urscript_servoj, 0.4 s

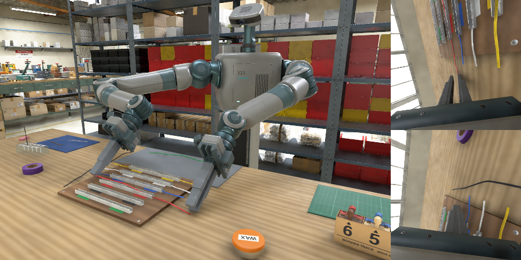R joints 29 82 -38 120 -151 77 -10, 576 -629 29, 58 -51 -64, -53 36 -77, 0. L joints 89 -21 -114 46 -122 30 -30, 788 -359 19, 64 -50 -58, -46 36 -81, 13. Torso joints 615. Camera 1369 -420 350, -96 11 -25, 12 99 -1
servoj([0.4978, 1.4312, -0.6633, 2.0973, -2.6364, 1.3375, -0.1713]) # right
rq_move(255) # right
servoj([1.5478, -0.3722, -1.9832, 0.8088, -2.1348, 0.5261, -0.5196]) # left
rq_move(229) # left
set_torso([0.615])

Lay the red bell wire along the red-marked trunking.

servoj([0.4543, 1.5052, -0.6754, 2.0977, -2.6272, 1.2588, -0.1280]) # right
servoj([1.6000, -0.3255, -1.9940, 0.9438, -2.2011, 0.5653, -0.3987]) # left
set_torso([0.616])
